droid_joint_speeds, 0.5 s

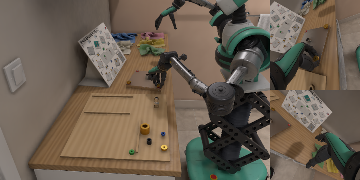R joints 75 99 -35 131 -88 81 -143, 399 -328 239, 0 0 -100, 100 0 0, 96, tips 15 -12 123, 21 106 124, 4 106 125, -13 107 122, -28 104 102. L joints 64 55 -60 124 72 -64 4, 437 78 36, -1 1 -100, -52 85 1, 16, tips 16 -33 123, 23 -64 125, 5 -63 124, -10 -40 61, -21 -41 55. Torso joints 210. Base. Camera 446 1185 625, 10 -87 -49, -100 -10 -3

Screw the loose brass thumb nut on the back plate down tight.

[0.00, 0.01, 0.00, 0.01, 0.00, 0.00, 0.00, 0.00, 0.000, 0.000, 0.000, 0.000, 0.000, 0.000, 0.000, 0.000, 0.000, 0.000, 0.000, 0.000, 0.000, 0.000, 0.000, 0.05, -0.09, 0.01, -0.24, 0.46, -0.11, -0.81, 0.79, -0.001, 0.046, 0.017, 0.004, -0.030, 0.009, 0.000, -0.023, 0.009, 0.000, 0.000, 0.002, -0.001, 0.000, 0.003, 0.001, 0.000, 0.000, 0.000]
